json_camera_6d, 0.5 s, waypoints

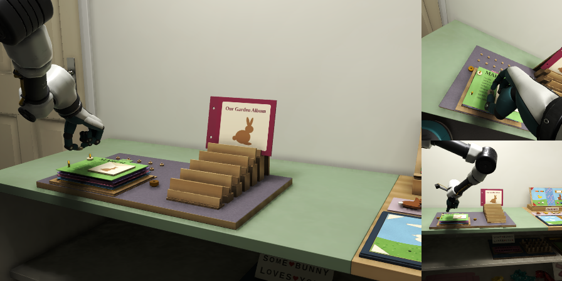R -341 25 1213, -20 91 37, 59 -19 78, 4, tips 18 32 107, 18 59 109, 7 44 68, -10 41 61, -21 40 55. Base. Camera 400, -1 -97 -23
{"arm": {"position": [-0.341, 0.025, 1.213], "rotation": [-0.780, -0.372, 0.503, 0.594, -0.188, 0.782], "gripper": 0.004, "thumb": [0.018, 0.032, 0.107], "index": [0.018, 0.059, 0.109], "middle": [0.007, 0.044, 0.068], "ring": [-0.010, 0.041, 0.061], "little": [-0.021, 0.040, 0.055]}, "base": [0.000, 0.000, 0.000]}

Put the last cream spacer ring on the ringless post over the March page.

{"arm": {"position": [-0.340, 0.025, 1.213], "rotation": [-0.780, -0.373, 0.503, 0.594, -0.188, 0.782], "gripper": 0.001, "thumb": [0.017, 0.033, 0.105], "index": [0.019, 0.055, 0.106], "middle": [0.007, 0.044, 0.068], "ring": [-0.010, 0.041, 0.062], "little": [-0.021, 0.040, 0.054]}, "base": [0.008, 0.027, 0.000]}
